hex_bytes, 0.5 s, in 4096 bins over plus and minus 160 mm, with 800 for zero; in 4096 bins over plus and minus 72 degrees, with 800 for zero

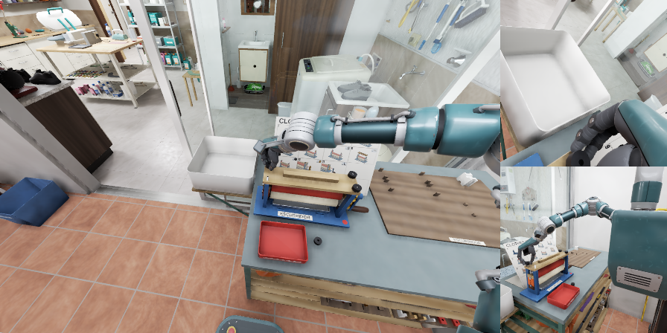R 66 433 429, 0 100 0, -39 0 92, 18, tips 16 30 124, 24 62 126, 6 63 125, -9 41 57, -21 41 52. Base. Camera 634, 0 72 69, 100 0 0

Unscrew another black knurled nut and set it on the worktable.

7F98097EC7EE801412F827F17FE8037FB7F38038037EB7F87F58137F07FC80C7F7800800800
